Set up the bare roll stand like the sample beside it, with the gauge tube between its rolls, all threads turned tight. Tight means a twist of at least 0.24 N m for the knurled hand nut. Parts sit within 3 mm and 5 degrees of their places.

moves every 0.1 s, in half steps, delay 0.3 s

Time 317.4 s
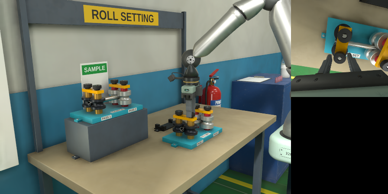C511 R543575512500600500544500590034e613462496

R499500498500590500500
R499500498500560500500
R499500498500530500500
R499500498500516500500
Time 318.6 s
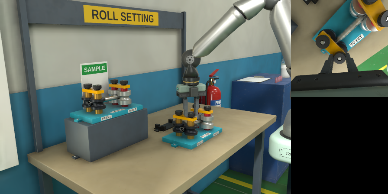C511 R543575513500600500599500511033e612462492

R499500498500512500500e500500504
R499500498500512500500
R499500498500514500500
R500500500500496500500
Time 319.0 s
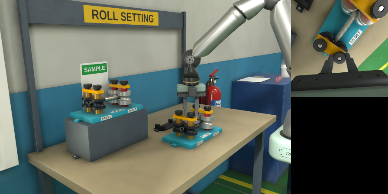C511 R543575513500600500600500496033e612462492

hold
hold
hold
hold
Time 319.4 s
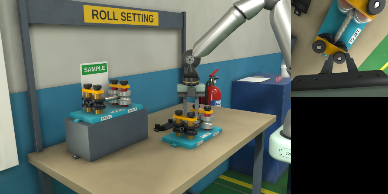C511 R543575513500600500600500493033e612462492

R500500500500514500500
R499500498500530500500
R499500498500542500500
R499500498500550500500
R500500500500552500500
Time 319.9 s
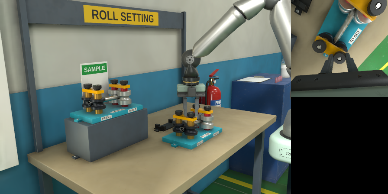C511 R543575513500600500599500487033e612462492

R499500503500550500500
R500500500500546500500
R499500498501538502500
R499500498501524502500
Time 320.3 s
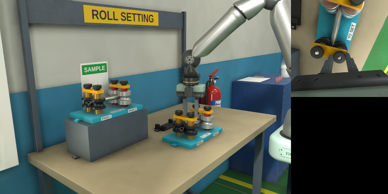C511 R543575512500600500588500453033e612462490

R500500500
hold
hold
R500500500500504500510
